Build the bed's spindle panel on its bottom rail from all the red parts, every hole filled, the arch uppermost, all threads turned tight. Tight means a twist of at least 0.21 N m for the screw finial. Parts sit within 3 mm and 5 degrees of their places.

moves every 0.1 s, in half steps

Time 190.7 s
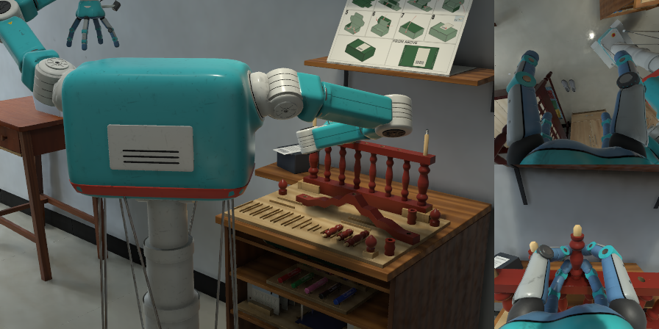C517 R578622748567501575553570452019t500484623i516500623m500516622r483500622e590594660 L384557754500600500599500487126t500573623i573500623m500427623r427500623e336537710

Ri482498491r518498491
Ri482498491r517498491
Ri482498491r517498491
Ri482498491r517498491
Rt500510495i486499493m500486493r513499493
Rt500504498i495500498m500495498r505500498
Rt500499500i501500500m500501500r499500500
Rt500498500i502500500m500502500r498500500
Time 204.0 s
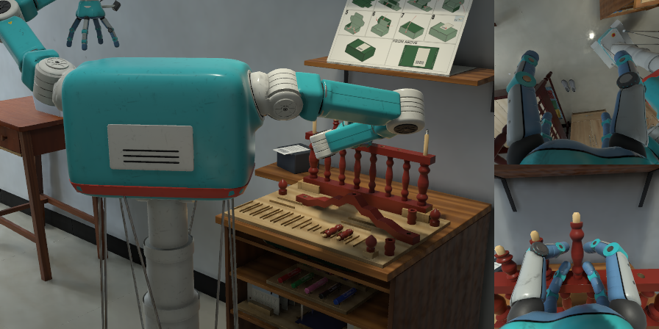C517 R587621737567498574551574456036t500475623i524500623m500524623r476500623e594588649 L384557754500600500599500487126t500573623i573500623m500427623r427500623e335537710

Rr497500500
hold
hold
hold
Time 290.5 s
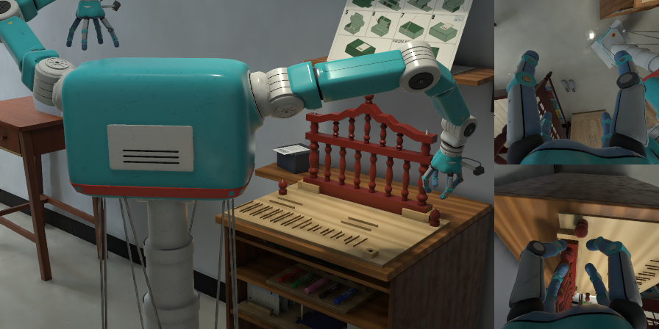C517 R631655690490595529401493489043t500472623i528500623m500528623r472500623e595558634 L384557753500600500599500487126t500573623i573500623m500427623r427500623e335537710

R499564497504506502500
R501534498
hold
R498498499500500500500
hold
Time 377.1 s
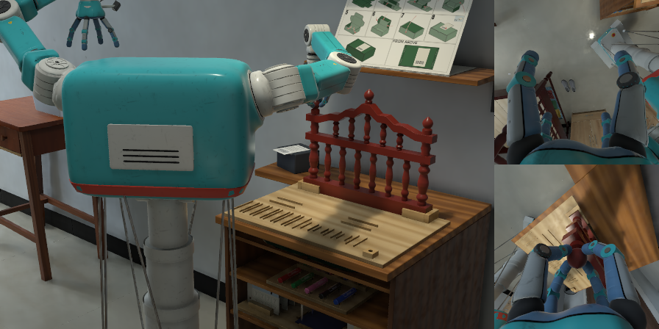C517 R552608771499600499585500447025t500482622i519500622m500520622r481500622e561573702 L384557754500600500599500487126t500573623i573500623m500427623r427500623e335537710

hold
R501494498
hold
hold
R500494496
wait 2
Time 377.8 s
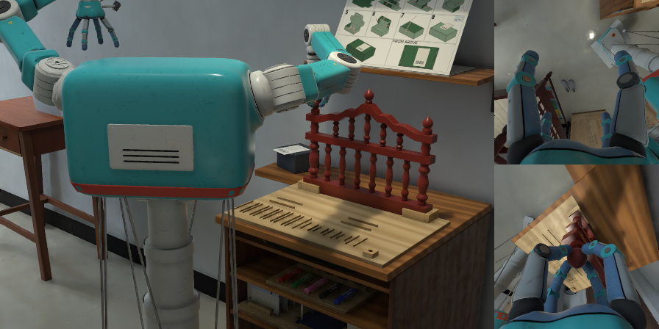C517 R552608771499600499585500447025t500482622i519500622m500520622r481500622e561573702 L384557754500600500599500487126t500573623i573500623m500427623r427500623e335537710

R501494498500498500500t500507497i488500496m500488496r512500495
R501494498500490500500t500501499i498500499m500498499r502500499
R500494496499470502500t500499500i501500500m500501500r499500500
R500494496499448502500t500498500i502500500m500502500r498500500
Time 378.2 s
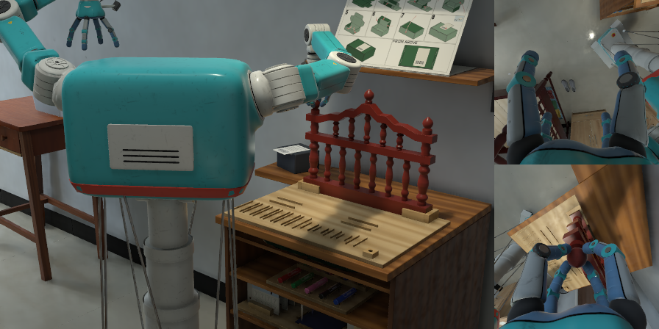C517 R552607771499600498592501461029t500480623i521500623m500521623r479500623e561572702 L384557754500600500599500487126t500573623i573500623m500427623r427500623e335537710

R501496498501422503500t500498500m500502500r498500500
R501498498501400503500
R501498498501392503500
R499496497501390503500
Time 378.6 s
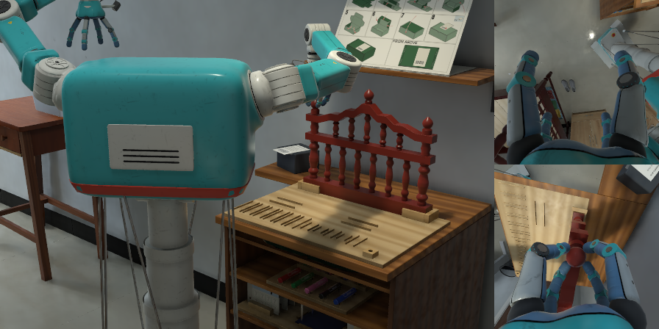C517 R552607771499600498594502533032t500478623i522500623m500523623r478500623e561572702 L384557754500600500599500487126t500573623i573500623m500427623r427500623e335537710

R499496497501390503500
R499498497501390503500e503492499
R501498498501390503500m500499500
R501496498501390503500
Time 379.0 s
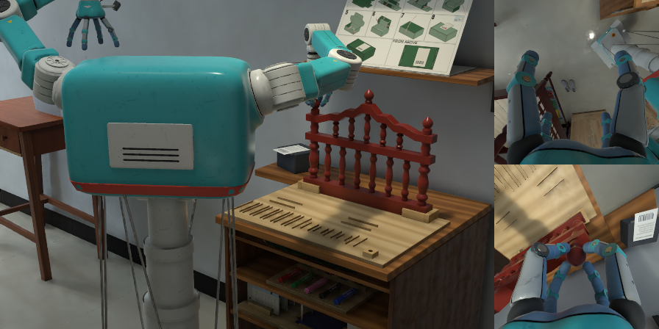C517 R552607771499600498549502587032t500478623i522500623m500523623r478500623e562570702 L384557754500600500599500487126t500573623i573500623m500427623r427500623e335536710

R499498497499390502500
R501496498501392503500
R501496498501390503500
R501498498501390503500
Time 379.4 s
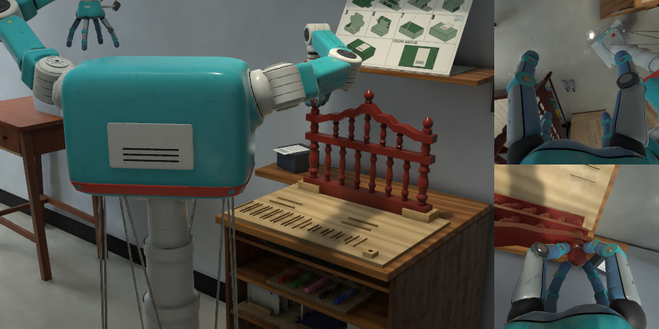C517 R552607771499600498460501592031t500478623i522500623m500522623r478500623e562570702 L384557754500600500599500487126t500573623i573500623m500427623r427500623e335536710

R499498497501390503500e504490500
R499498497501390503500
R501496498502390501500
R501494498501390503500
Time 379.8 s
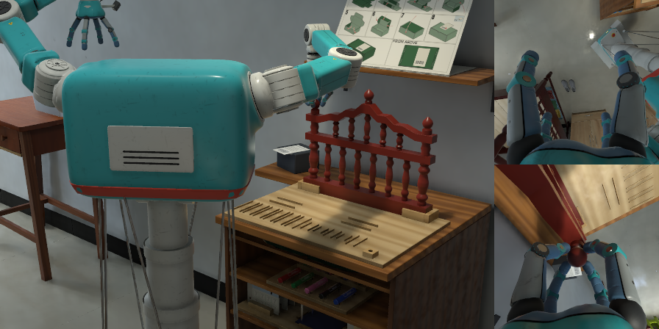C517 R552607771499600499406500534031t500478623i522500623m500522623r478500623e563569701 L384557754500600500599500487126t500573623i573500623m500427623r427500623e336537710

R501496498501390503500
R499496497501390503500
R499498497501390503500
R501498498501398503500
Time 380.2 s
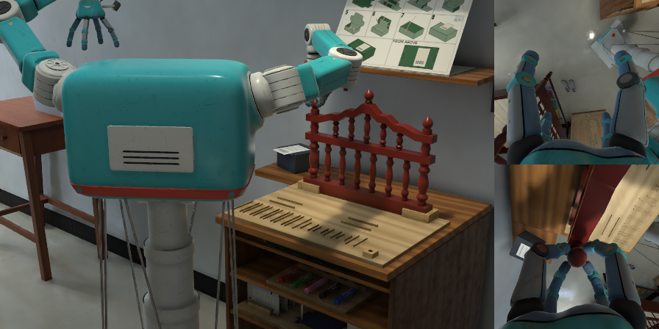C517 R552607771499600499407498464031t500478623i522500623m500522623r478500623e563569701 L384557754500600500599500487126t500573623i573500623m500427623r427500623e336537710

R501496498500436500500i501500500r499500500
R499496497500478500500
R499496497500496500500
hold
Rt500499500m500501500
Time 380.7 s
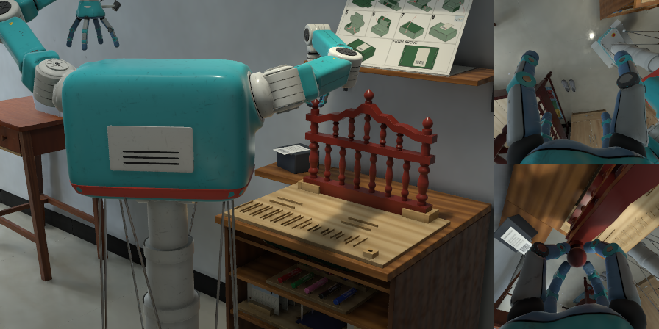C517 R552607771499600499421498439032t500477623i523500623m500523623r477500623e563569701 L384557754500600500599500487126t500573623i573500623m500427623r427500623e336537710

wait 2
R500498500t500499500i501500500m500501500r499500500
hold
R498498499
hold
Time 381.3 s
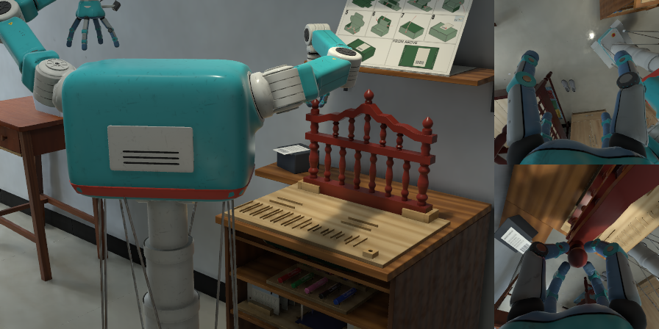C517 R552607771499600499421498439034t500476623i524500623m500524623r476500623e562569701 L384557754500600500599500487126t500573623i573500623m500427623r427500623e336537710

hold
hold
R501498498500502500500t500504500i495500500m500495500r505500500
R502498496500508500500
R502498496500522500500i495500500m500495500e506492496
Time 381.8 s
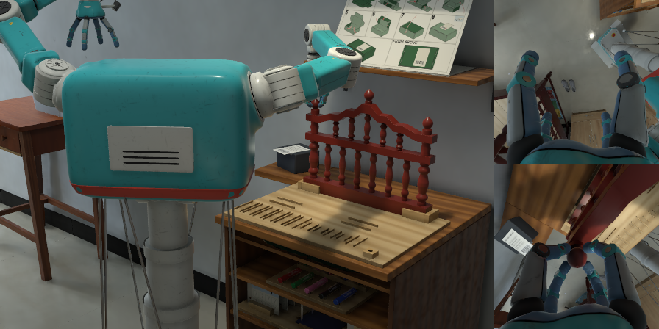C517 R552608771499600498419498441029t500479623i522500623m500522623r479500623e562569701 L384557754500600500599500487126t500573623i573500623m500427623r427500623e336537710

R501496498501540498500t500504501i495500500m500499500r505500500
R501496498501566498500t500504499i493500497m500492497r507500497
R499498497501590498500t500509496i486500493m500485493r515500493
R499498497499600497500t500513493i480500489m500478489r520500489
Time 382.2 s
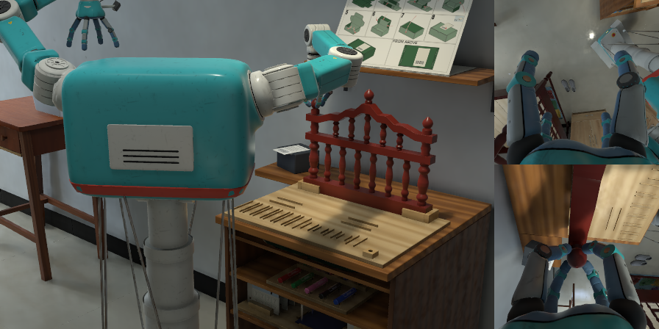C517 R552608771499600499400499493026t500481623i519500623m500520623r480500623e563568701 L384558754500600500599500487126t500573623i573500623m500427623r427500623e335537710

R499496497499602497500t500512493m500480489
R501494498499602497500m500481490
R501494498501602498500
R499494497501602498500
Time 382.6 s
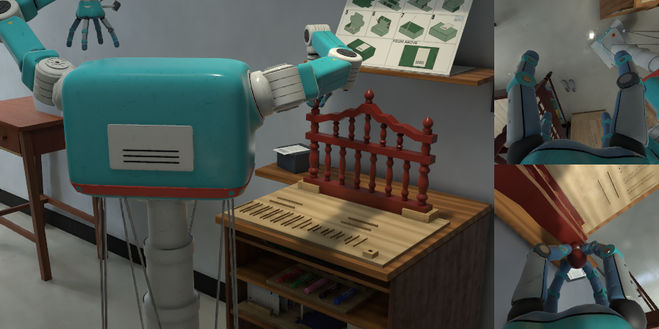C517 R552608771499600499417500556025t500481622i519500623m500519623r481500623e562570701 L384557754500600500599500487126t500573623i573500623m500427623r427500623e335537710

R499494497499602497500
R499494497499602497500
R499494497499600497500e500494500
R499494497499600497500
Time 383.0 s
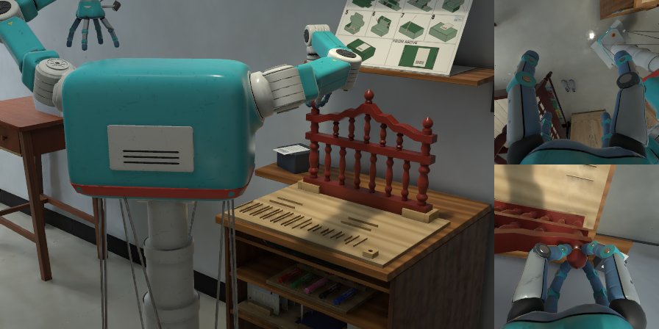C517 R552608771499600498487502599025t500481622i519500623m500519623r481500623e562570702 L384558754500600500599500487126t500573623i573500623m500427623r427500623e336537710

R501494498499602497500
R499494497501602498500
R499494497501602498500
R499494497499602497500
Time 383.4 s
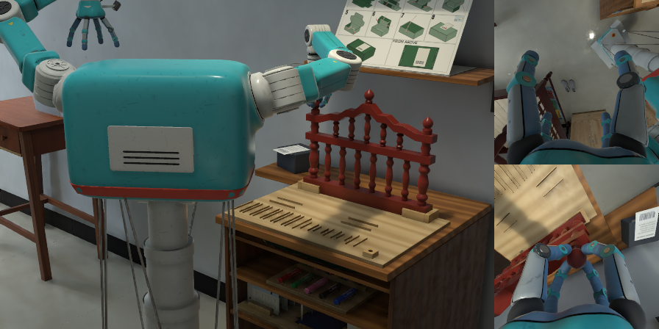C517 R552608771499600498559502581025t500481622i519500623m500519623r481500623e562571702 L384557754500600500599500487126t500573623i573500623m500427623r427500623e336537710

R499494497499602497500
R499494497499602497500
R499494497499602497500
R499494497499602497500
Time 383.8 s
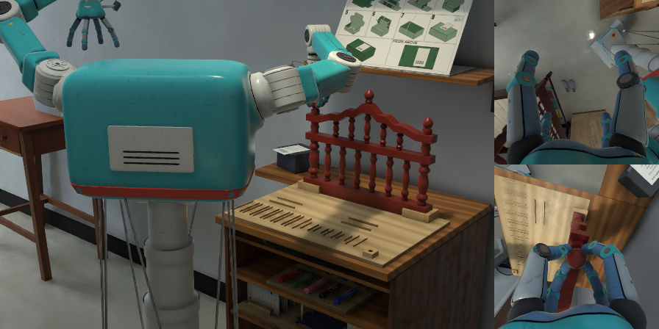C517 R552608771498600498598502518025t500481622i519500622m500519623r481500623e561572702 L384557754500600500599500487126t500573623i573500623m500427623r427500623e336537710

R499494497499600497500e500496500
R499494497499602497500
R499494497499596497500
R499494497501560498500
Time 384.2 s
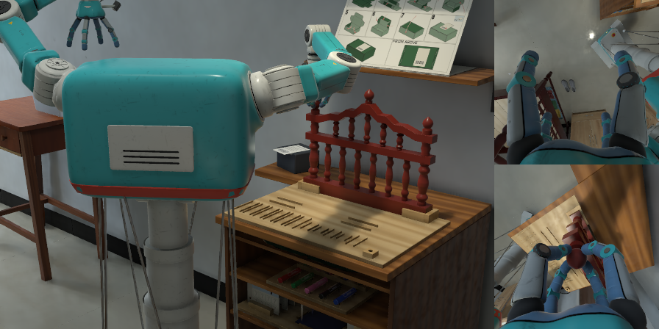C517 R552608771498600498589501455025t500481622i519500622m500519623r481500623e561572702 L384557754500600500599500487126t500573623i573500623m500427623r427500623e336537710

hold
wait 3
Ri483500491m499482491
R500492496
R500490496
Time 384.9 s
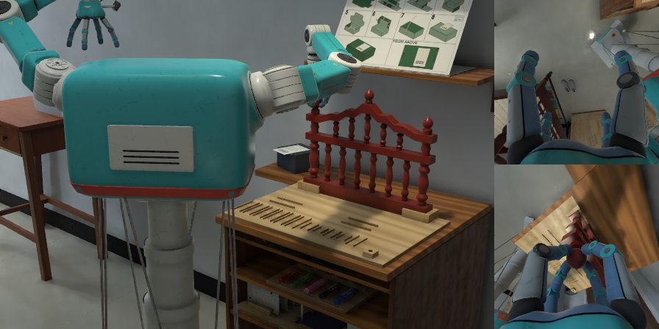C517 R552608771499600499585501447025t500481622i519500622m500519623r481500623e562573702 L384557754500600500599500487126t500573623i573500623m500427623r427500623e336537710

hold
hold
hold
R499494497500496500500t500506497i491500496m500490496r510500495
R499494497500490500500t500499500i499500500m500499500r501500500
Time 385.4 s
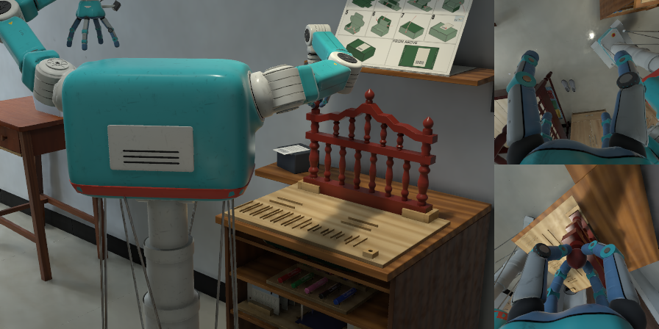C517 R552608771499600499585501448025t500481622i519500622m500519623r481500623e562573702 L384557754500600500599500487126t500573623i573500623m500427623r427500623e336537710

R499494497500470500500t500499500i501500500m500501500r499500500
R499494497499448502500t500498500i502500500m500503500r498500500
R499494497499422502500
R499498497501402503500t500499500
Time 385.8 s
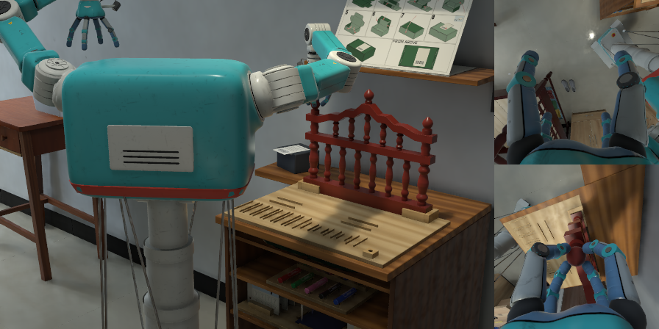C517 R552607771498600498597501474030t500479622i521500623m500521623r479500623e561572702 L384557754500600500599500487126t500573623i573500623m500427623r427500623e336537710

R499500497501392503500i501500500r499500500
R502500496501390503500t500499500i502500500m500501500r498500500
R501498498502390501500
R501496498502390501500t500499500m500501500e503492497
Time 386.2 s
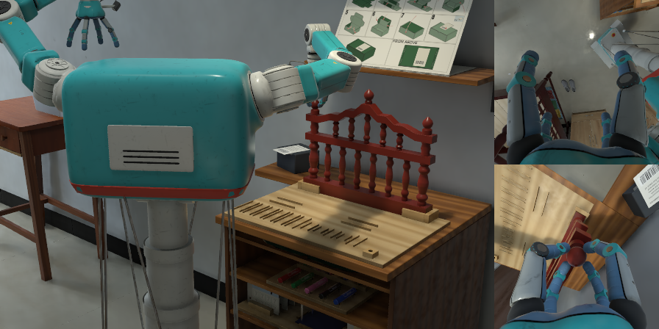C517 R552607771499600499580502560032t500478622i523500623m500523623r477500623e562572702 L384557754500600500599500487126t500573623i573500623m500427623r427500623e336537710

R501496498501390503500i501500500
R501496498501390503500t500499500
R499500497501390503500
R499498497501390503500i501500500
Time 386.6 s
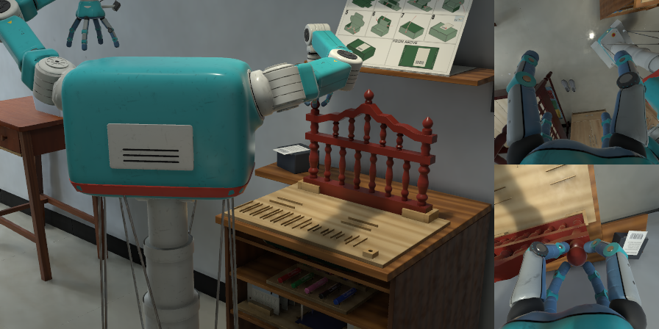C517 R552607771499600499511501599034t500477622i523500623m500524623r476500623e562571701 L384558754500600500599500487126t500573623i573500623m500427623r427500623e335536710

R501496498501390503500t500499501
R501496498502390501500e503492499
R499496497502390501500
R499496497501390503500
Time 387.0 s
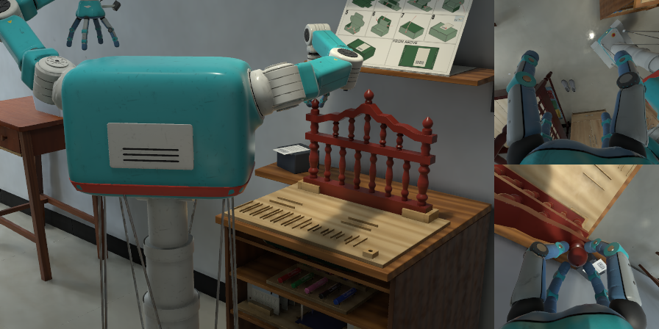C517 R552607771499600499435500576035t500476623i524500623m500524623r476500623e563569701 L384557754500600500599500487126t500573623i573500623m500427623r427500623e335536710

R499498497501390503500
R501498498502390501500
R501496498502390501500
R501496498501390503500
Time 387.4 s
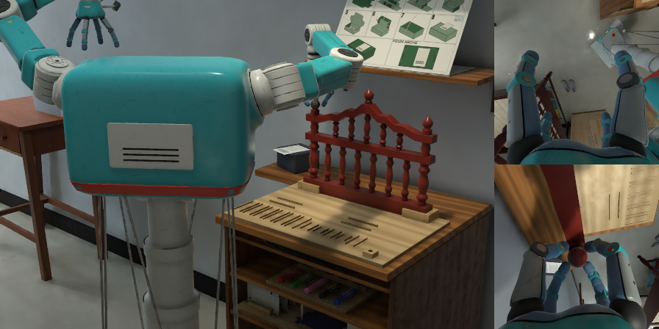C517 R552607771499600500400499504035t500476623i524500623m500524623r476500623e563569701 L384557754500600500599500487126t500573623i573500623m500427623r427500623e335536710

R499496497501390503500
R499496497502398501500e501492498 Le501500498
R499496497500436500500
R501496498500476500500
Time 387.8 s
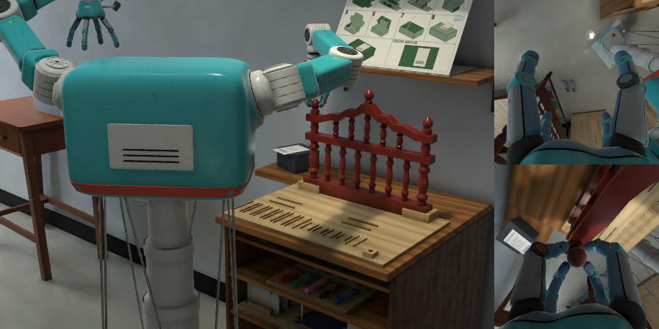C517 R552607771499600499420498440035t500476623i524500623m500524623r476500623e563568701 L384557754500600500599500487126t500573623i573500623m500427623r427500623e335536710

hold
hold
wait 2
R499498497
R501500498
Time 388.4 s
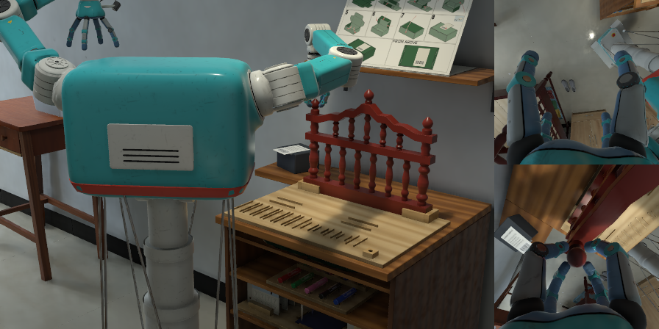C517 R552607771498600499421498438035t500476623i524500623m500524623r476500623e563568701 L384557754500600500599500487126t500573623i573500623m500427623r427500623e335536710

R501500498
hold
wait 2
R499496497500502500500t500506500i496500500m500495500r505500500
R498496499500508500500
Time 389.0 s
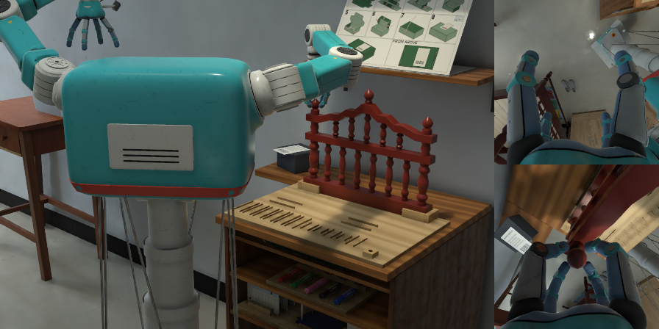C517 R552608771498600499421498439035t500476623i524500623m500524623r476500623e563568701 L384557754500600500599500487126t500573623i573500623m500427623r427500623e335536710

R498496499500522500500t500506500m500495500
R501496498500540500500t500501500i496500501m500499500r500500499
R501496498501568498500t500504498i496500499m500494498r505500498
R501496498499590497500t500509496i489500495m500486494r512500495
